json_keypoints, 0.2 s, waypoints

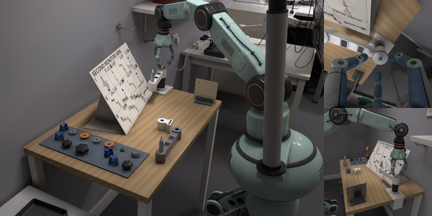R 542 -341 947, 0 0 -100, 4 -100 0, 55, tips 0 -35 147, 31 18 147, -30 18 146. Base. Camera -130 1076 1529, 37 -80 -48, -90 -44 5
{"arm": {"points": [541.8, -340.8, 1067.3, 540.6, -303.2, 947.3, 543.7, -378.0, 947.2], "thumb": [0.0, -35.5, 146.6], "index": [30.7, 18.1, 146.7], "middle": [-30.4, 17.6, 146.4]}, "base": [0.0, 0.0, 0.000]}

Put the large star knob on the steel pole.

{"arm": {"points": [533.6, -260.8, 1103.3, 517.2, -227.1, 983.3, 551.5, -294.2, 983.4], "thumb": [0.0, -35.3, 146.5], "index": [31.0, 18.4, 146.7], "middle": [-29.4, 17.2, 146.3]}, "base": [0.4, -0.1, 0.000]}
